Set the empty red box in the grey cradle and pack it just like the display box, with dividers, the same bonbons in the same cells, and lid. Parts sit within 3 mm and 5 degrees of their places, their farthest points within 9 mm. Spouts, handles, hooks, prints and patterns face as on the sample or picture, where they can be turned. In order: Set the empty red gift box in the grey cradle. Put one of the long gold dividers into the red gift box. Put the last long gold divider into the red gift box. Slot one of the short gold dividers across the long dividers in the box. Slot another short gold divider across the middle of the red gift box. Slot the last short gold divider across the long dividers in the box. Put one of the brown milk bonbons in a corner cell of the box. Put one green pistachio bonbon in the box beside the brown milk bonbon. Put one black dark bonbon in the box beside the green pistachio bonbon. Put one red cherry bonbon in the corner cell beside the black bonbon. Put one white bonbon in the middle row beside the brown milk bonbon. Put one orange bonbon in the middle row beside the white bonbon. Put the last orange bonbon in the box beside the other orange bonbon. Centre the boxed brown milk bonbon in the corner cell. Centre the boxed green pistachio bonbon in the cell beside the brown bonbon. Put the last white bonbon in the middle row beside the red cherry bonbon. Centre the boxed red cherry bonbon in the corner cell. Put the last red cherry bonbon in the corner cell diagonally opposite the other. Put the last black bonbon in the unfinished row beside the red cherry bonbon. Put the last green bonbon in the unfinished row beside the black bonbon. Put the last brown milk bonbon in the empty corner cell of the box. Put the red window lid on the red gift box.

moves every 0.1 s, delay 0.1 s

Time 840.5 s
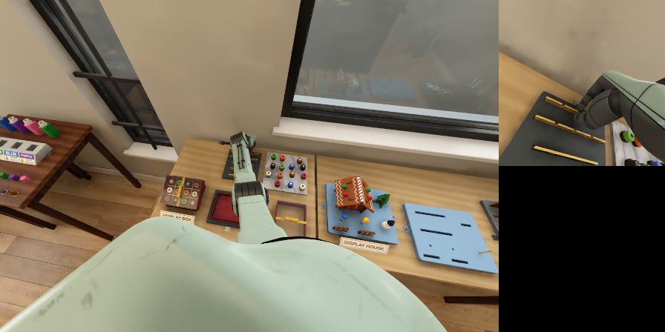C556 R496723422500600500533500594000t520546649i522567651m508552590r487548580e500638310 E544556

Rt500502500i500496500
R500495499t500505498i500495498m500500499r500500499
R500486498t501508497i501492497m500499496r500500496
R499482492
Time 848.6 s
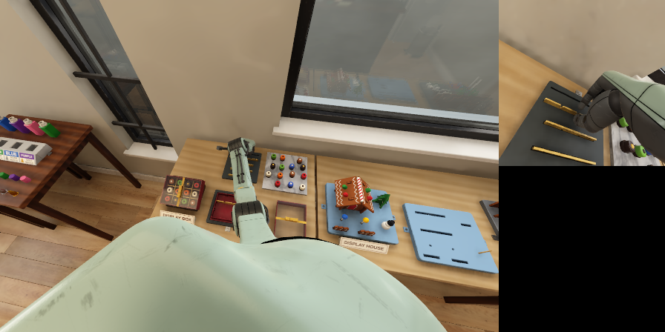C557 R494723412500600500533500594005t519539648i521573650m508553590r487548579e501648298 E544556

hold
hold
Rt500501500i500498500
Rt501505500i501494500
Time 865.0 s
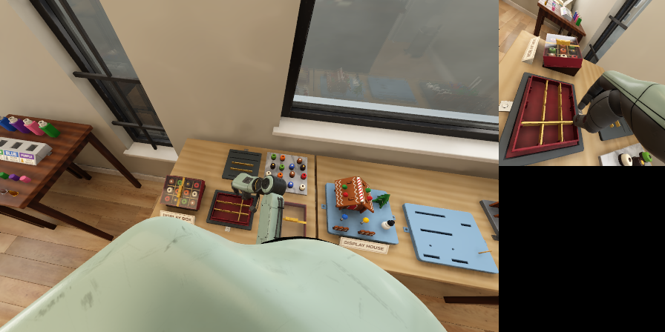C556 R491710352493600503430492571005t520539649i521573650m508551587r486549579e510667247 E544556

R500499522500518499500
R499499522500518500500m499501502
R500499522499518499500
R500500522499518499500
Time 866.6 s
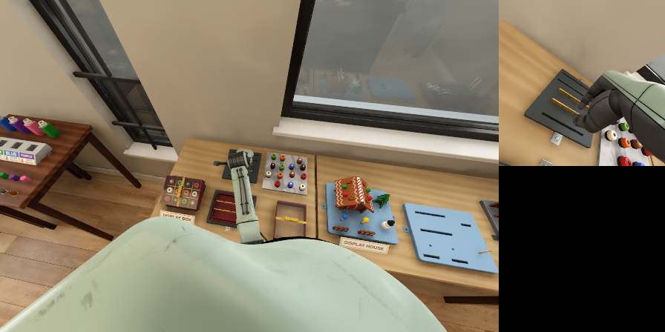C556 R492714390499600500528500596005t520539649i521573650m508552589r486549580e503661274 E544556

R500516508500506499500
R500510503
R500503500
hold
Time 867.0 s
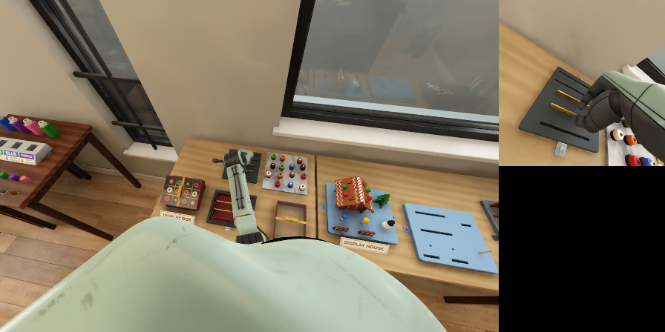C556 R492718392500600500533500595005t520539649i521573650m508552589r486549580e502660277 E544556

hold
R500505500
R501510500500501501500
R501511500
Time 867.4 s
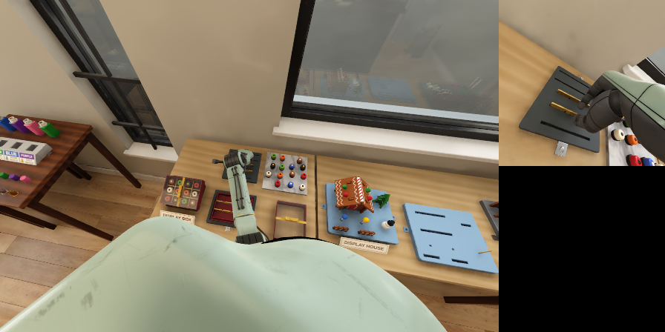C556 R492721392500600500533500594005t520539649i521573650m508552589r486549580e502660277 E544556

R500509500500500500500
R500505500
hold
hold
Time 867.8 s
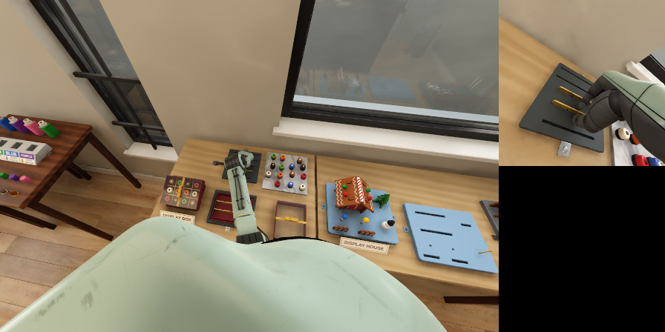C556 R492723392500600500533500594005t520539649i521573650m508552589r486549580e502659277 E544556

Rt500502500i500499500
Rt500505500i500496500
hold
Rt500505500i501495500
Rt500504500i501495500
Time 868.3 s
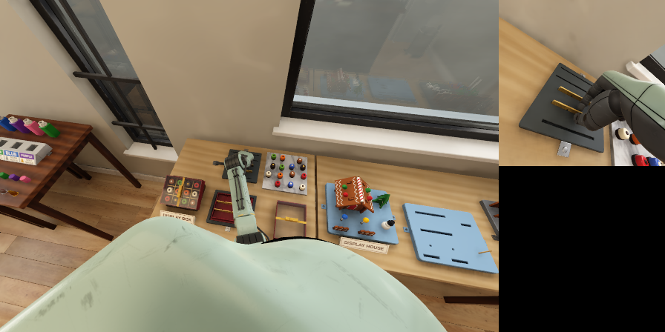C556 R492723392500600500533500594000t520544649i522569650m508552589r486549580e502659277 E544556

Rt500504500i501495500
Rt499504500i500495500
Rt500501500i500497500
Rt500504498i500496498m500500499r500500499
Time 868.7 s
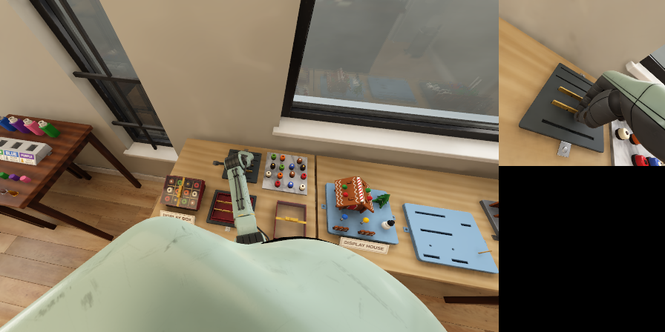C556 R492723392500600500533500594000t519546649i522566651m507552589r486549580e502659277 E544556

Rt501508497i501493497m501500496r500500496
R500499500
R500490499500499500500i501493498m500500496r500500496
R499481496500497500500m500500496r500500497
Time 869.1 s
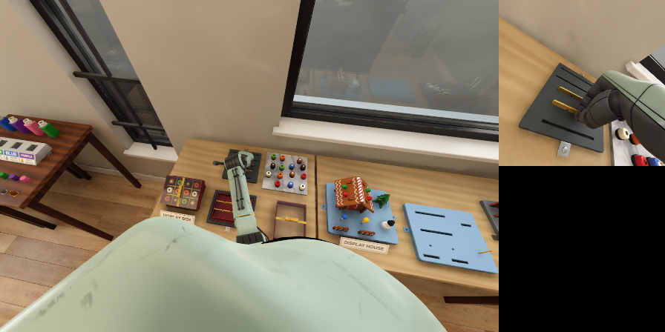C557 R492720391500600500532500595000t520547648i522565650m508552585r486549575e502660277 E544556

R498482489500491500500m500500496r500500497
R497488483500486500500m500500496r500501497
R497493480500483500500
R496496479500482500500m500500496r500501497
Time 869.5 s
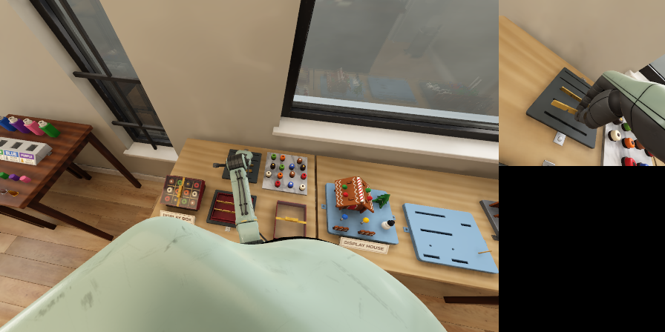C556 R490715385500600500514500599000t520547648i522565650m508553580r486549572e504662270 E544556

R496498479500482500500
R496499480500482501500m500501497r500501497
R496499480500482501500
R496499479500483500500
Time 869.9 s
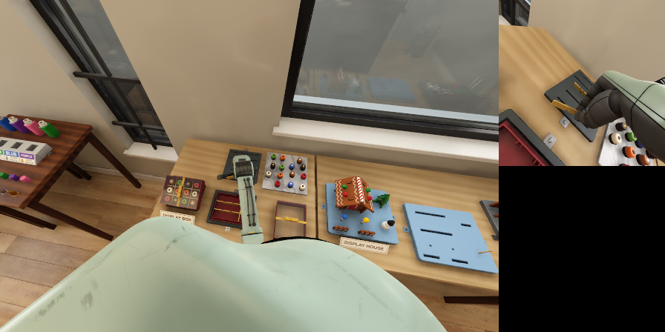C556 R488714375500600501483499599000t520547648i522565650m508554577r486551568e507665261 E544556

R497499479500483500500m500501499r500501499
R496499480499482501500
R496500480499482500500
R496500480500482500500
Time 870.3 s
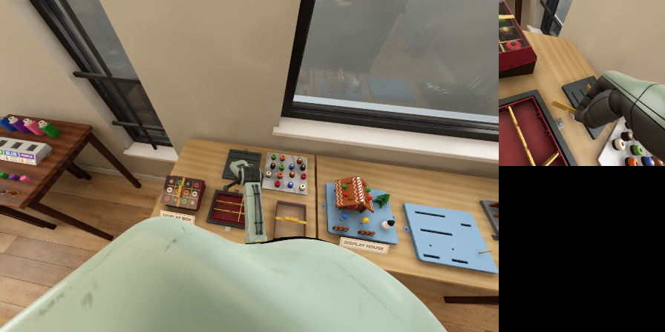C556 R487714367500600501461499592000t520547648i522565650m508554576r486551568e508666255 E544556

R496500479500482501500
R497500479500483501500
R496500480499483500500
R496500480499482500500
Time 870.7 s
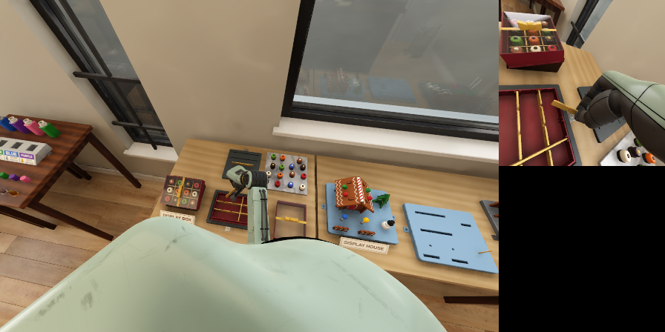C556 R485714358499600501438499578000t520547648i522565650m508554576r486551568e509666251 E544556

R496500480500482500500
R496501480500483500500
R496500480499483500500
R496500479499482500500
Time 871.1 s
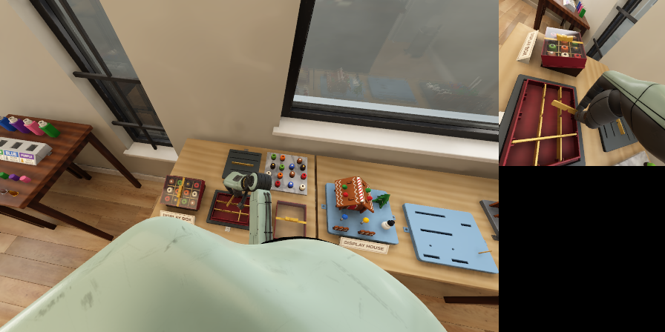C556 R483714349499600501419498559000t520547648i522565650m508554576r486551568e509667249 E544556

R496500480499482500500
R496501481499483500500
R497504485500486500500
R498506489500491501500
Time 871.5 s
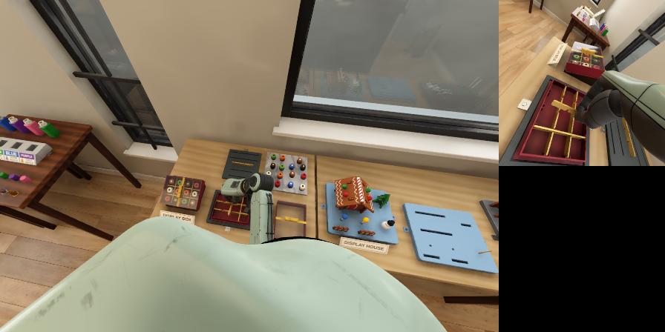C556 R481714341499600501407498537000t520547648i522565650m508554576r486551568e509667248 E544556

R500504494499496501500
R500501499499499500500
hold
R500500500
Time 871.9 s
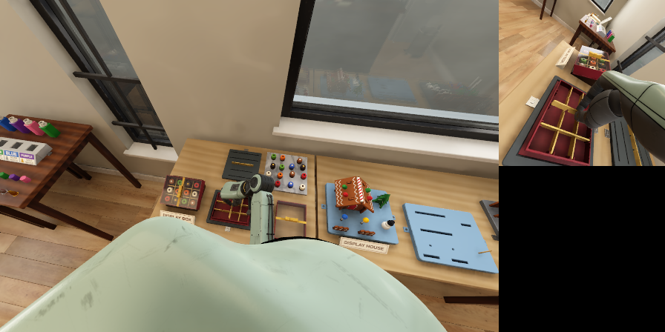C556 R481715340498600501406498533000t520547648i522565650m508554576r486551568e509667248 E544556

R500500499500500501500
R502500499501501504500
R503501499502501507500
R502504499
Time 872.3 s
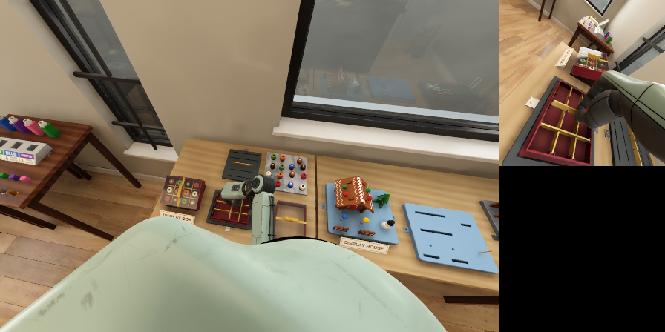C556 R481716339493600502406492534000t520547648i522565650m508554576r486551568e510667247 E544556

R500507500
R499507500
R499506500
hold
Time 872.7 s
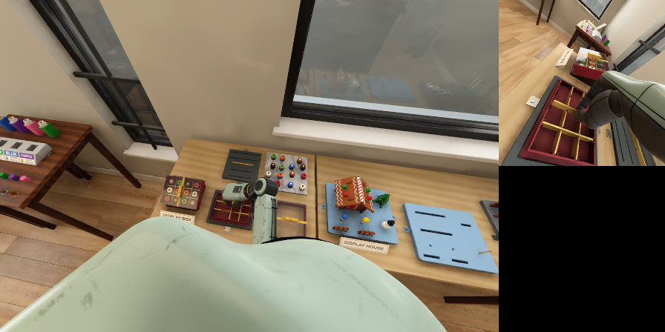C556 R481718339492600502406491534000t520547648i522565650m508554576r486551568e510667247 E544556

R500501500
hold
hold
R500504500
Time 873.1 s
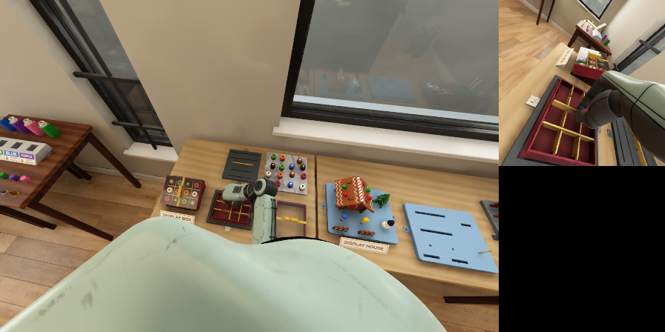C556 R481718339492600502406491534000t519547648i522565650m508554576r486551568e510667247 E544556

R500507500
R501509500
R501508500
R500505500
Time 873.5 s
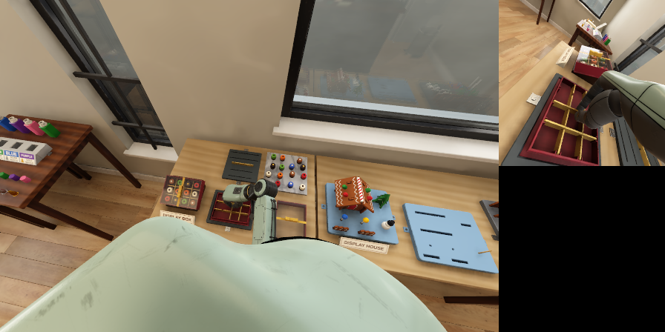C556 R481722339491600502406491534000t519547648i522565650m508554576r486551568e510667247 E544556

R500502500
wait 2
Rt501503499i501496499
R500500500t500499500i500499500
R500499500i500501500
R500499500
R500499500t500499500i500501500
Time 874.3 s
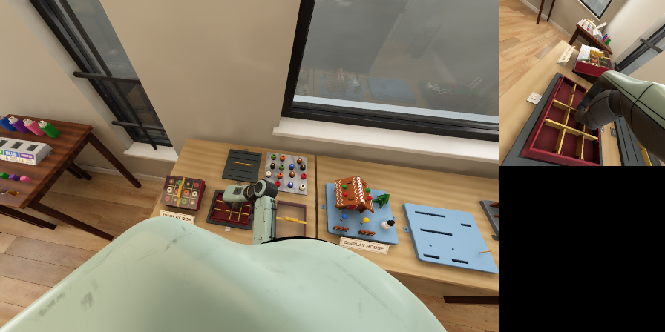C556 R481722339492600502406491534000t519546648i522566651m508554576r486551568e510667247 E544556

R500497500i500501500
R500490500t500495500i499506500m500500501r500500501
R501483502500502500500t500494500i499507499m500501504r500498505
R502481510500507500500m500498508r500499506
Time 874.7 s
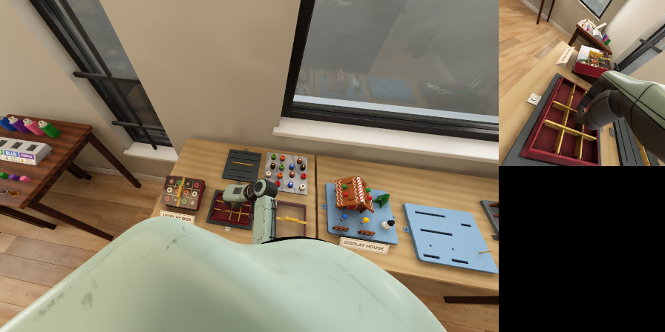C556 R481719339492600503406491534000t519543648i522569650m508554576r486551568e510667247 E544556

R503484518499513500500m500498509r500499506
R504489524499517500500r500499506
R505494526499518500500r500499505
R504497525499518500500m500500503r500499504
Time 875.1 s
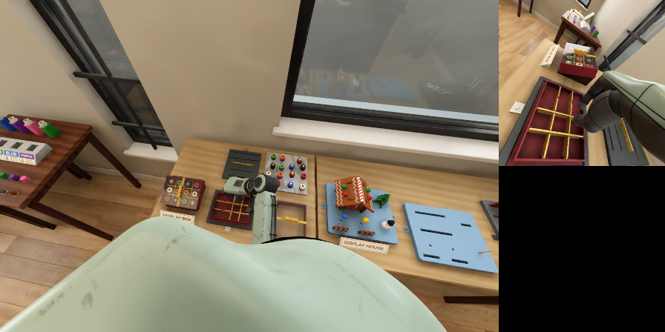C556 R483713348492600503415492553005t519540648i521574650m508553586r486549577e510666250 E544556

R504498524500518499500
R505499525500518499500m500500503
R505499525500518499500
R504499525500518499500
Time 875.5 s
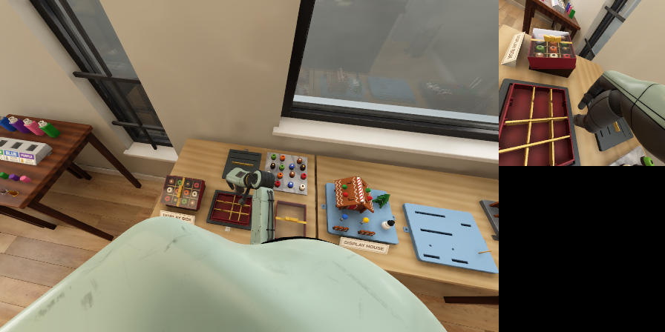C556 R485712359494600503433494574005t519539648i521574650m508552589r486549579e510666253 E544556

R504499525499519499500
R504500525499518499500
R505500525500518499500
R505500525500518499500
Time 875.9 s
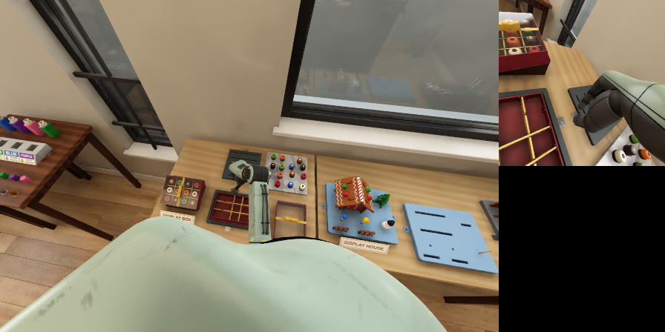C556 R487712370496600502456496589005t519539648i521574650m508552590r486549579e509665259 E544556

R505500525500518499500
R504500525500518499500
R504500525500518499500
R504501525499518499500
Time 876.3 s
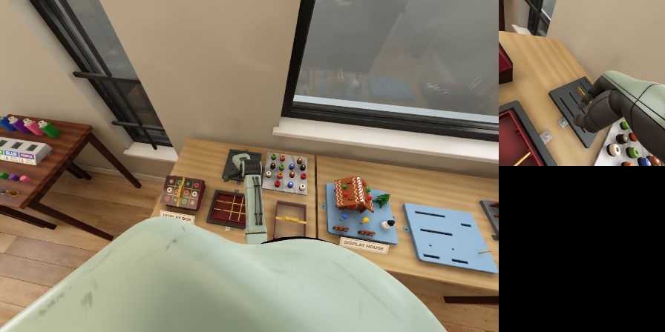C556 R489712381498600502482497598005t519539648i521574650m508552590r486549579e507663267 E544556

R504502525499518499500
R505502525499518499500
R505502525500518499500
R505504525500518499500
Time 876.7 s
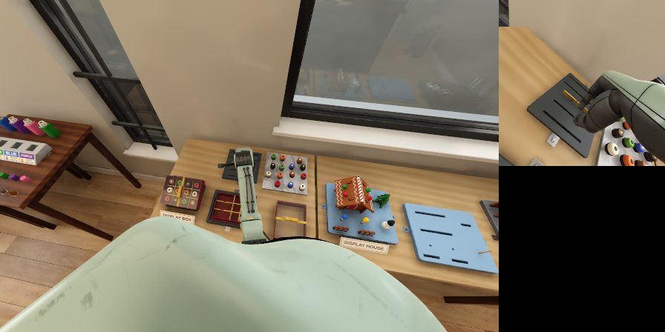C556 R492713393499600501513500599005t519539648i521574650m508552590r486549579e504660277 E544556

R504506524499517499500
R503510518500513499500
R502514510500508499500
R501510503
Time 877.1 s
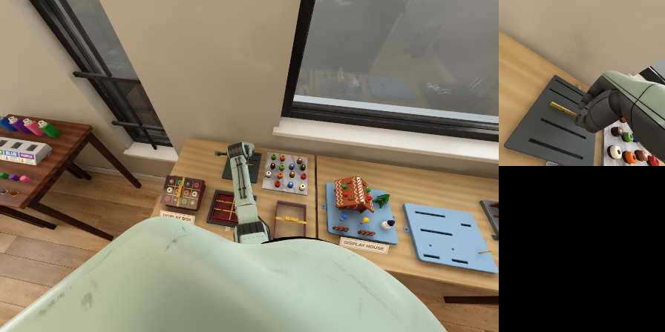C557 R494717401500600499532501595005t519539648i521574650m508552590r486549579e502655286 E544556

hold
R500500499501500500500
hold
R500500500
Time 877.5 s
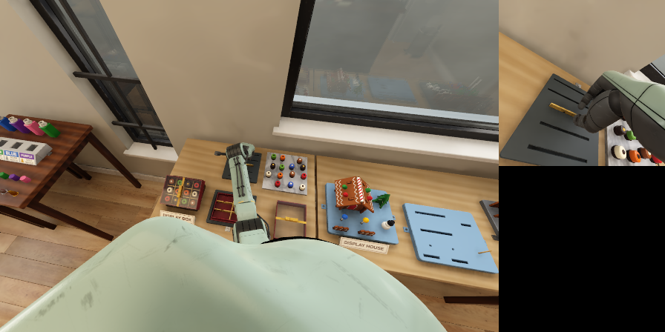C556 R493718402500600500533500594005t519539648i521574650m508552590r486549579e501655287 E544556

hold
hold
R500504500
R500509500
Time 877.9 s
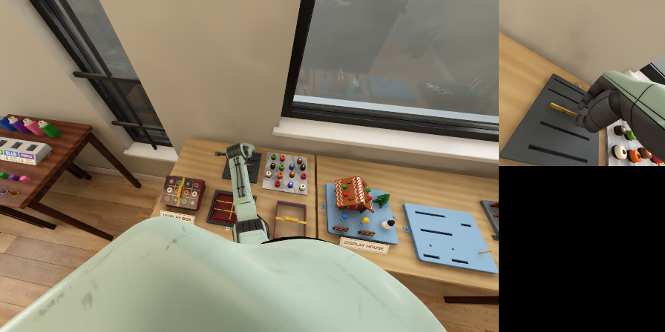C556 R493719402500600500533500594005t519539648i521574650m508552590r486549579e501655287 E544556

R500510501
R500509501
R500505500
hold
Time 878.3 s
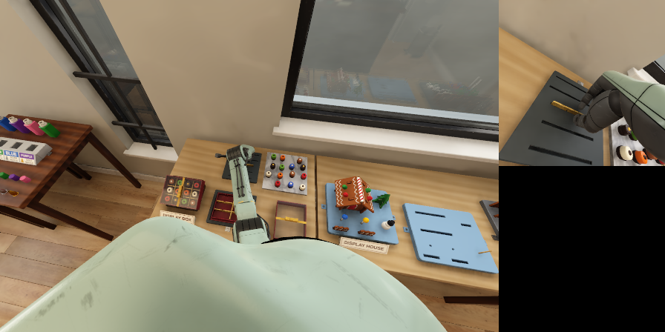C557 R494723402500600500533500594005t519539648i521574650m508552590r486549579e501655287 E544556

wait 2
Rt500501500
Rt500504500i500497500
hold
Rt500504500i500497500
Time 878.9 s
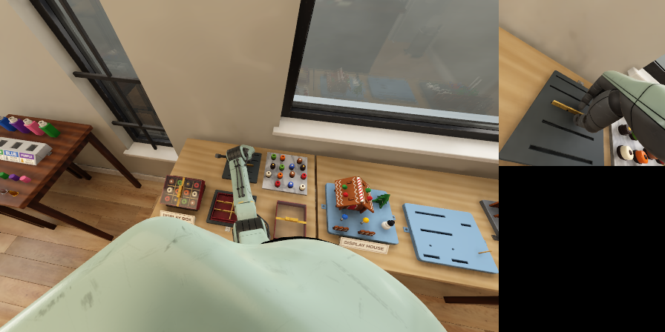C556 R493722402500600500533500594002t519542648i521572650m508552590r486549579e501655287 E544556

Rt500504500i500497500
Ri500497500
Rt500504500i500496500
Rt500504500i500496500
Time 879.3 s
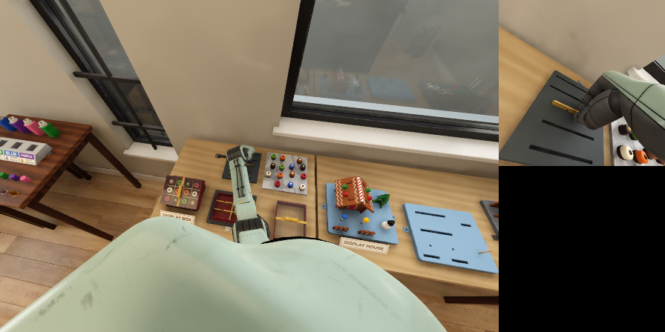C556 R493722402500600500533500594000t519546648i522569650m508552590r486549579e501655287 E544556

Rt500504500i500496500
Rt500501500i500499500
Rt501504498i501496498m500500498r500500499
Rt501507497i501493497m500499496r500500496
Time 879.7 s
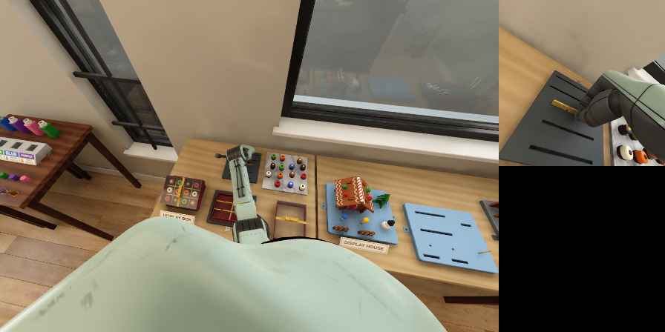C556 R493722402500600500533500594000t519548649i522567650m508552590r486549579e501655287 E544556

R500499500
R500490498499499500500m500500496r500500496
R499482496499497500500m500500496r500500497
R496483488500491500500m500500496r500500497
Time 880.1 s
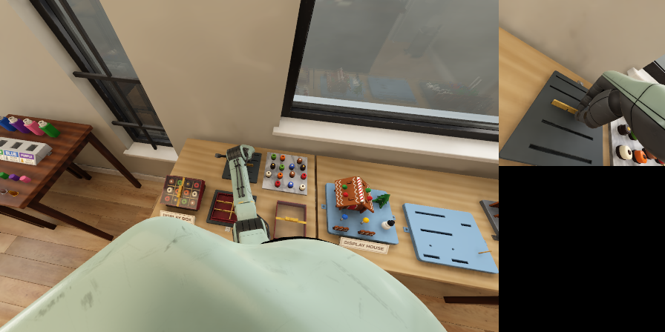C557 R493719401500600499532500595000t520549648i522566650m508552585r486549575e502655286 E544556

R493488480500486500500m500500496r500501497
R492493475500483500500
R492495476500482501500m500500496r500501497
R492498476500482501500
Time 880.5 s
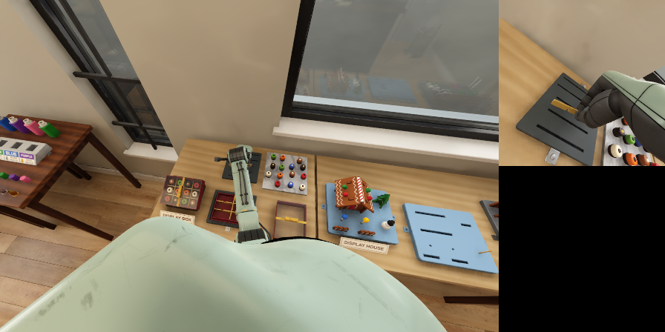C556 R490715393500600500511500599000t520549648i522566650m508552580r486550571e504660276 E544556

R492499476500482500500m500501497r500501497
R491500476500482500500
R491499476500482501500
R492499476500482501500
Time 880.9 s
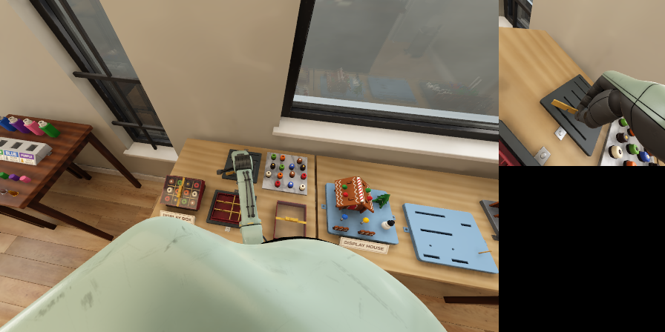C556 R486714381500600501480499598000t520549648i522566650m508553577r486551568e506663267 E544556

R492500476499482500500
R491500476499482500500
R491500477500483501500
R492500477500483501500
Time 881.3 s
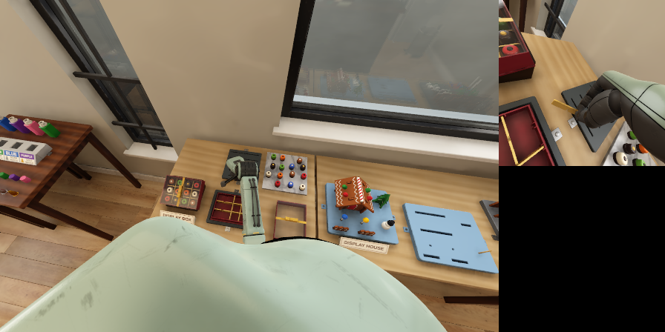C556 R482714372500600501457499590000t520549648i522566650m508553577r486551568e507665260 E544556

R492499477499482501500
R492500476499482500500
R492500476500483500500
R491501476499483500500
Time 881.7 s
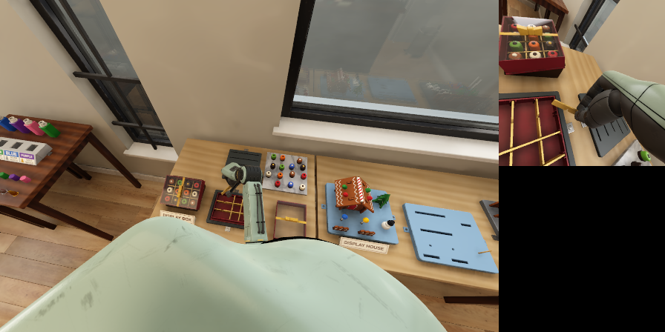C556 R478713361499600501434499576000t520549648i522566650m508553577r486551568e508666255 E544556

R491500476499482501500
R491500477499482501500
R492500477500482500500
R492501477500482500500
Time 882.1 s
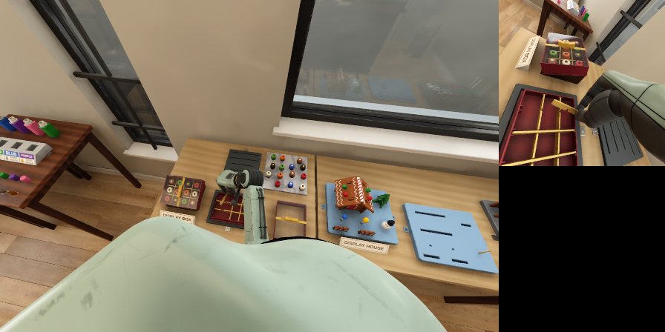C556 R474713351499600501417498555000t520549648i522566650m508553577r486551568e508666252 E544556

R492501477499483500500
R493504482499487500500
R495506488499492501500
R498504495499496501500
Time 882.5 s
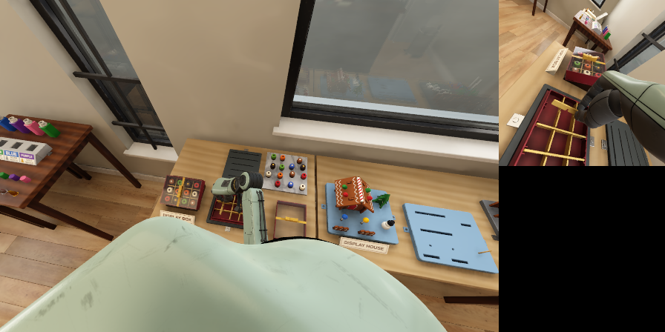C556 R471715342499600501406498535000t520549648i522566650m508553577r486551568e508666250 E544556

R500501499
hold
hold
R501501499501500504500
